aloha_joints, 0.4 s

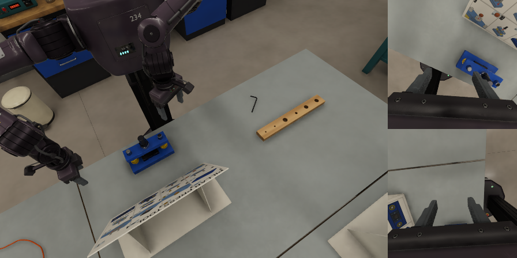R joints 113 83 -126 120 -77 -4 31, 359 -367 123, 0 0 -100, -100 -8 0, 60. L joints 134 17 -116 126 -56 26 -134, 339 30 250, 1 -1 -100, 47 -88 1, 80. Torso joints 822. Base. Camera 817 -53 856, -51 16 -85, 43 90 -9
[2.334, 0.299, -2.020, 2.205, -0.977, 0.459, -2.337, 0.73, 1.972, 1.444, -2.201, 2.092, -1.342, -0.073, 0.540, 0.54, 0.822, 0.000, 0.000, 0.000]

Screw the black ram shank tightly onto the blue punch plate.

[2.339, 0.344, -2.023, 2.227, -1.001, 0.468, -2.257, 0.73, 1.972, 1.445, -2.201, 2.091, -1.342, -0.073, 0.539, 0.54, 0.822, 0.000, 0.000, 0.000]
